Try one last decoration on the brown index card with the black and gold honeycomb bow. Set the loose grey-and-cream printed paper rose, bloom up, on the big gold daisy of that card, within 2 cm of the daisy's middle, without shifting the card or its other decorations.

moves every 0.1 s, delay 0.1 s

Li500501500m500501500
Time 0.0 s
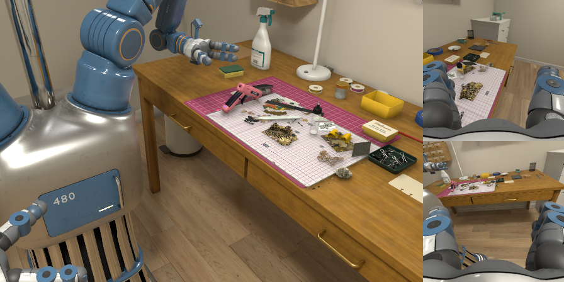C532 R446598344577507563561518423115t500428616i515570617m485570617e368534345 L508592520581507442443488419115t500572616i515429617m485429617e484517529

L503503495501501501500t500495500i500506500m500506500
L509509486504502503500t500488500i500512500m500512500
L516514477507503505500t500488500i500511500m500511500
L521518469509504506500t500490499i500511499m500511499
L524519466511505508500t500490499i500511499m500511499
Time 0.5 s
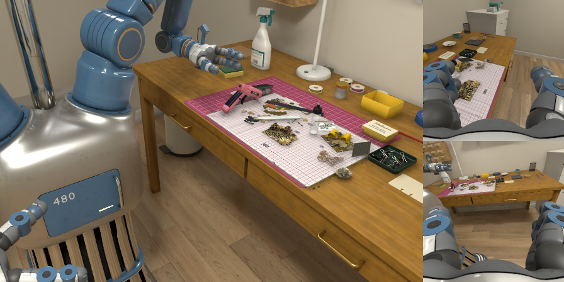C532 R446598344577507563561518423115t500428616i515570617m485570617e368534345 L514598510578518440440492420095t500560616i515442618m485442618e488515524

L526519466513505509500t500489500i500511500m500511500
L527517467513505510500t500488500i500512500m500512500
L527515469513506510500t500488500i500512500m500512500
L526514471514506510500t500498500i500502500m500502500
L526513472514506510500t500492499i500507499m500507499
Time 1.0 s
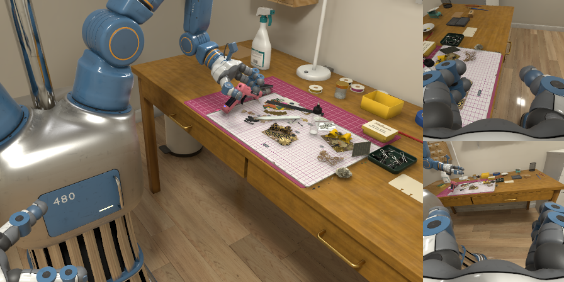C532 R446598344577508563561518423115t500428616i515570617m485570617e368534345 L528607494567543439433499426067t500546616i515456617m485456617e492509513

L527511474513506510500t500496500i500504500m500504500
L528510475513506510500t500494500i500505500m500505500
L529509477514506510500t500488498i500510499m500510499
L530508477514506509500t500497500i500503500m500503500
L530507478514506509500t500502500i500499500m500499500
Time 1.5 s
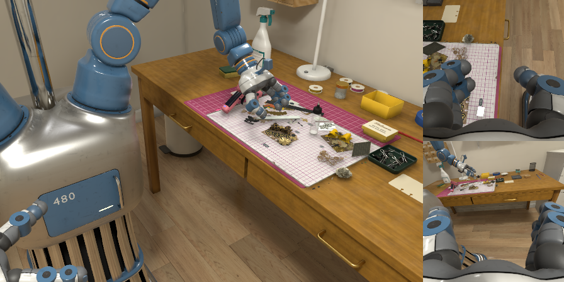C532 R446598344577508563561518423115t500428616i515570617m485570617e368534345 L544613479549569447424504435051t500537615i515463617m485463617e494503500

L531506480513506510500
L533506481513505510500
L534505482514505509500
L536505483514505509500
L538505485513505510500
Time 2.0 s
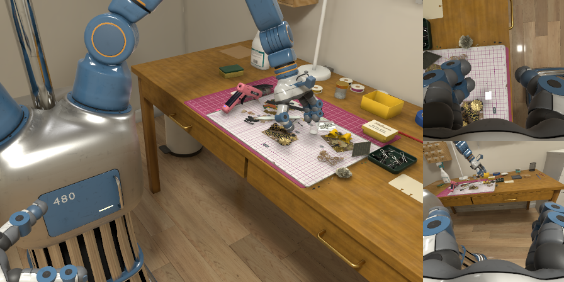C532 R446598344577508563561518423115t500428616i515570617m485570617e368534345 L563617468530588463417505445057t500541616i515461617m485461617e500505489

L539506487514506510500
L541508489514506510500
L542514491513505509500
L541522494513505508500
L534531497512505508500
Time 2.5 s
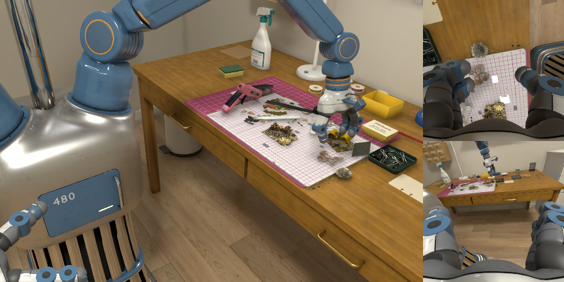C532 R446598344577508563561518423115t500428616i515570617m485570617e368534345 L585623461509599485410501456058t500541616i515461617m485461617e515522466

L524538500511505507500
L513536501507503504500
L505528500503501501500
L502516500501501500500
L501506500
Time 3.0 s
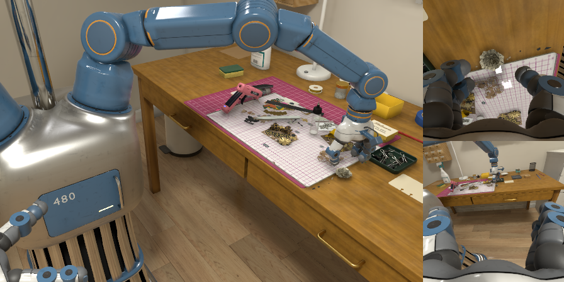C532 R446598344577508563561518423115t500428616i515570617m485570617e368534345 L594640461498600499408498461058t500541616i515461617m485461617e525551459

hold
hold
hold
hold
L501508499
L501517499
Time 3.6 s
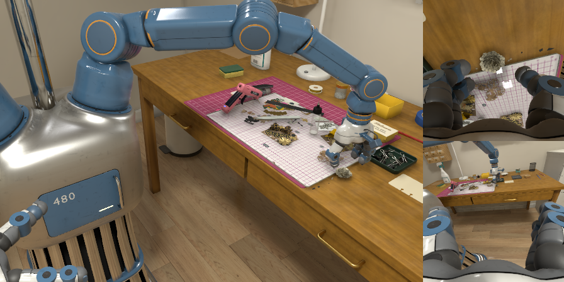C532 R446598344577507563561518423115t500428616i515570617m485570617e368534345 L594642461499600499408498462058t500541616i515461617m485461617e525553459

L501521499
L501520500t500497500i500502500m500502500
L500515500t500498500i500501500m500501500
L500510500t500493499i500506499m500506499
L500505500t500499500i500501500m500501500
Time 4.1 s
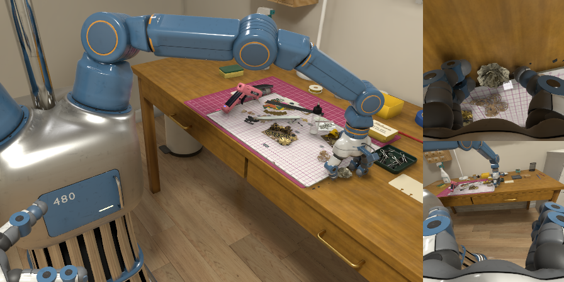C532 R446598344577507563561518423115t500428616i515570617m485570617e368534345 L595651460498600499408498462055t500539616i515462617m485462617e526562460

Lt500494499i500505500m500505500
Lt500490498i500508499m500508499
L499501500500500500500
Lt500503501i500498501m500499501
Lt500507502m500497501
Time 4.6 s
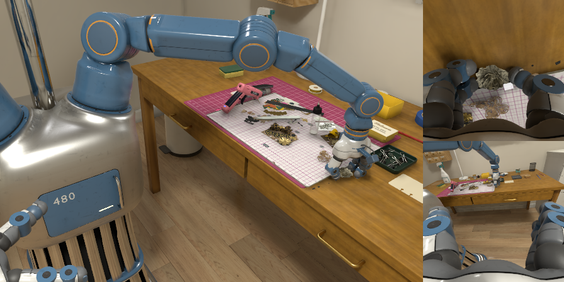C532 R446598344577507563561518423115t500428616i515570617m485570617e368534345 L595652460499600499408499462040t500531614i515470616m484467617e526563460

Lt500508502i500495501
Lt500504501m500497501
Lt500498500i500502500m500502500
Lt500495500i500505500m500504500
Lm500505500
Lt500494500i500505500
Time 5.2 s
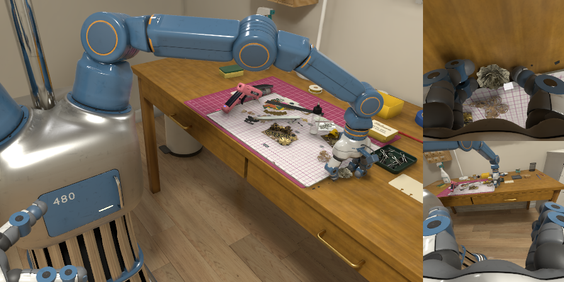C532 R446598344577507563561518423115t500428616i515570617m485570617e368534345 L595652460499600499408499462046t500536616i515467617m485466617e526563460

Lt500494500i500505500m500502500
L500502501t500500499i500505500m500499500
Li500505500
Li500505500
Li500505500
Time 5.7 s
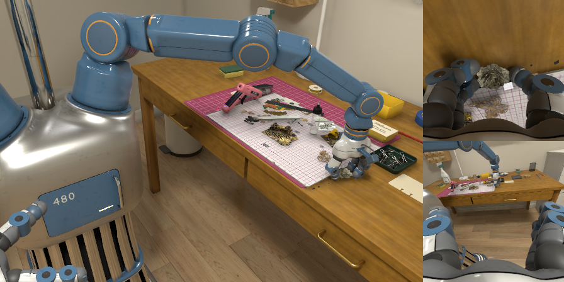C532 R446598344577507563561518423115t500428616i515570617m485570617e368534345 L595652460499600499408499462040t500533616i515474617m484468617e526563460

Li500503500
L499501500t500499500i500500499m500501500
L499499500m500501500
L499495500
L499490500
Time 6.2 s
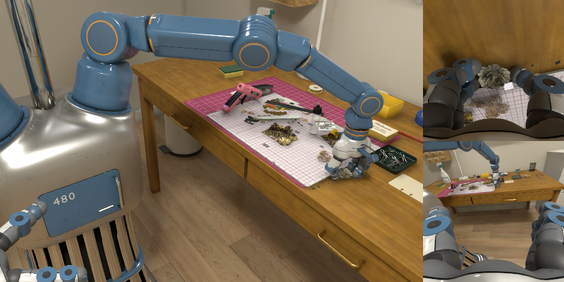C532 R446598344577507563561518423115t500428616i515570617m485570617e368534345 L595652460499600499408499462040t500534616i515475617m484468617e526562460

L499487501
L500485501i500501500
L500486500
L500491500
hold
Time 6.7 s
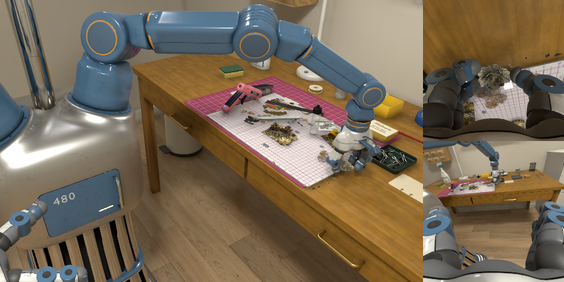C532 R446598344577507563561518423115t500428616i515570617m485570617e368534345 L595645460499600499408499462040t500534616i515475617m484468617e526556459

hold
hold
L495495506
L489491513
L482490521
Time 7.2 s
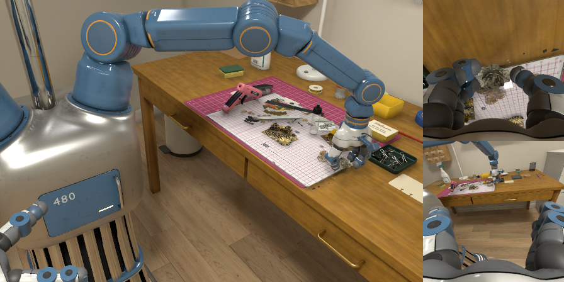C532 R446598344577507563561518423115t500428616i515570617m485570617e368534345 L593644462499600499408499462040t500534616i515475617m484468617e526554460

L477492528
L474494531
L472495533
L472496533
L472497533
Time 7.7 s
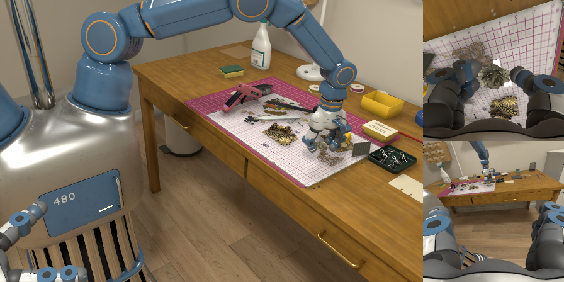C532 R446598344577507563561518423115t500428616i515570617m485570617e368534345 L580640479499600499408499462039t500534616i515475617m484468617e523537466

L472499533
L472501533
L473504532
L476508529t500499500
L483513521
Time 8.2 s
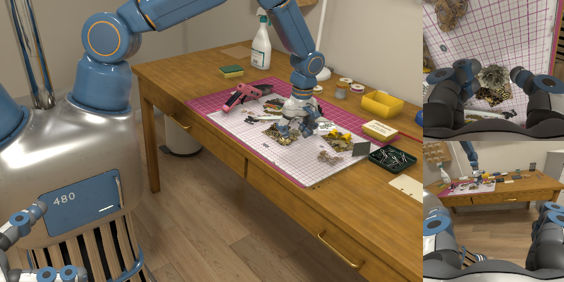C532 R446598344577507563561518423115t500428616i515570617m485570617e368534345 L564641497499600499408499462039t500534616i515475617m484469617e519528476

L490516512
L496515505
L499511501
L500506500
L500504500
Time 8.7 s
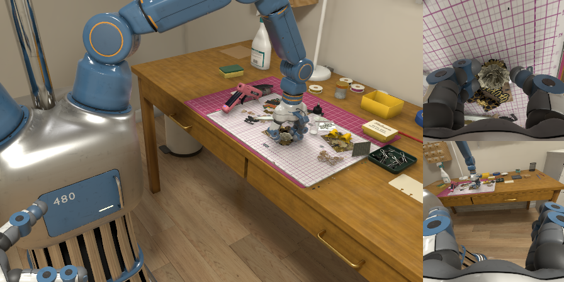C532 R446598344577507563561518423115t500428616i515570617m485570617e368534345 L561648501499600499408499462039t500533616i515475617m484469617e520531481

hold
hold
L500500500
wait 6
Lt500501500i500499500m500499500
Lt500502500i500498500m500498500
Lt500503500i500497500m500497500
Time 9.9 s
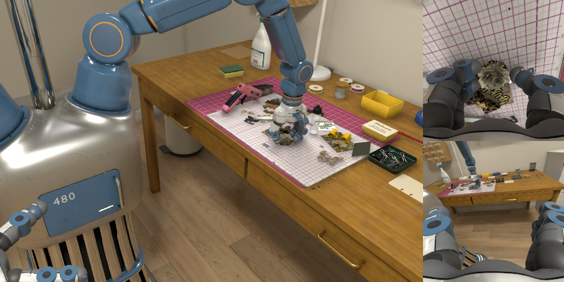C532 R446598344577507563561518423115t500428616i515570617m485570617e368534345 L561649501499600499408499462039t500533616i515475617m484468617e520532481

Lt500503500i500497500m500497500
Lt500503500i500491500m500496500
Li500491500m500498500
Lt500501500
hold
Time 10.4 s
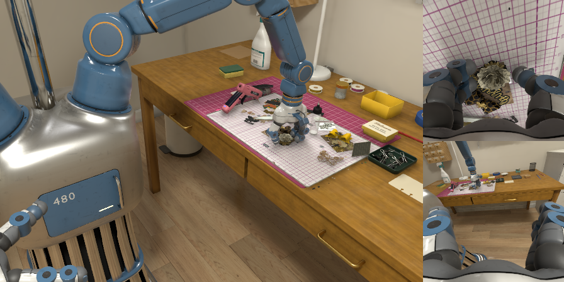C532 R446598344577507563561518423115t500428616i515570617m485570617e368534345 L561649501499600499408499462049t500537616i515467617m484464617e520532481

L500498500t500502500i500496500m500497500
L499490500t500504500i500495500m500496500
L499480500500500499500t500503500i500497500m500497500
L498468500501500496500t500507500i500493500m500493500
L495459499502500492500t500512500i500488500m500488500
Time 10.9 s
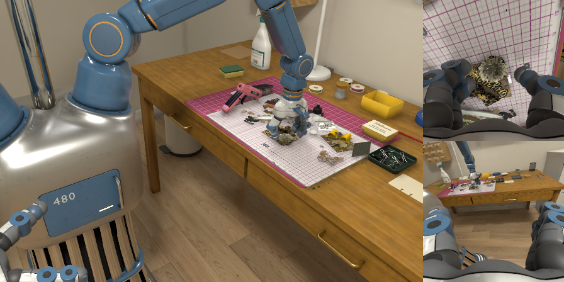C532 R446598344577508563561518423115t500428616i515570617m485570617e368534345 L560643501500600500408500462056t500540616i515461617m484461617e519528481

L492458498503500488500t500516500i500484500m500484500
L490460498504500485500t500518500i500482500m500482500
L486463497504500484500t500519500i500480500m500480500
L482466496504500485500t500516500i500482500m500483500
L482474496503500489500i500488500
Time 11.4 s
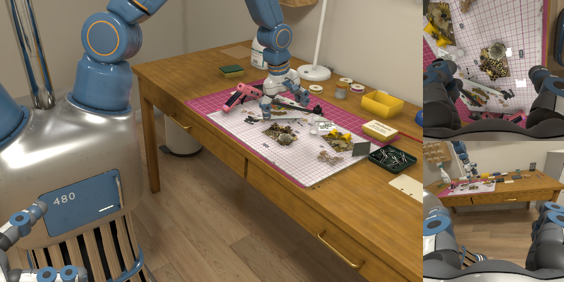C532 R446598344577507563561518423115t500428616i515570617m485570617e368534345 L553619499529595507412530463108t500566617i515436618m484436618e498501483

L484483496502500493500i500494499m500494499
L491492498t500503499
hold
L500501501500500500500
hold
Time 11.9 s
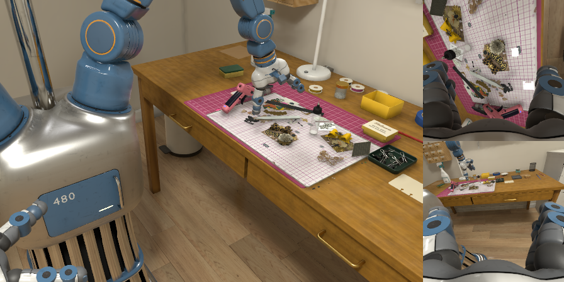C532 R446598344577507563561518423115t500428616i515570617m485570617e368534345 L549614498535593509414536463115t500571616i515430617m484430617e492497484

L500500500
hold
hold
hold
hold
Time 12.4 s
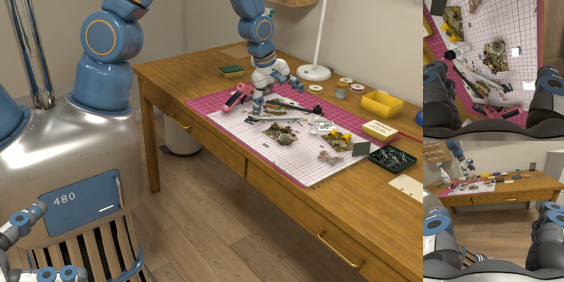C532 R446598344577507563561518423115t500428616i515570617m485570617e368534345 L549614498535593509414536463115t500572616i515430617m484430617e492497484

hold
hold
hold
hold
hold
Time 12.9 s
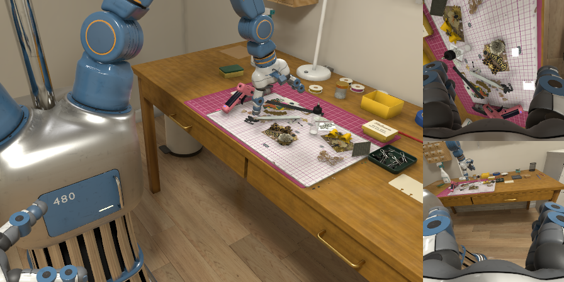C532 R446598344577507563561518423115t500428616i515570617m485570617e368534345 L549614498535593509414536463115t500572616i515430617m484430617e492497484

done
